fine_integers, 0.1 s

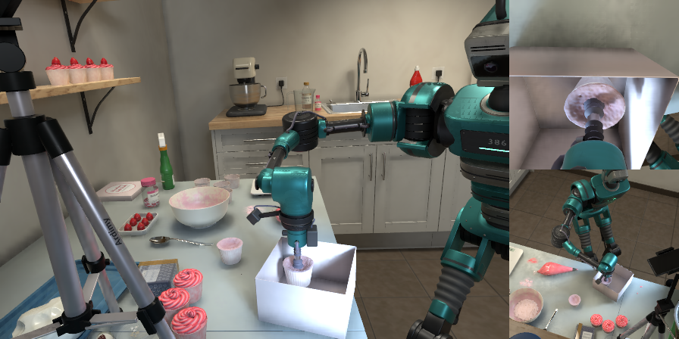R 492 -233 61, 0 -1 -100, -75 -66 1, 0. Camera 958 201 477, -61 -73 -30, -75 66 -7
49237,-23328,6112,28581,-12843,-17,0

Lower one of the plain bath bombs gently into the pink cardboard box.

49266,-23333,4877,28605,-12846,24,0
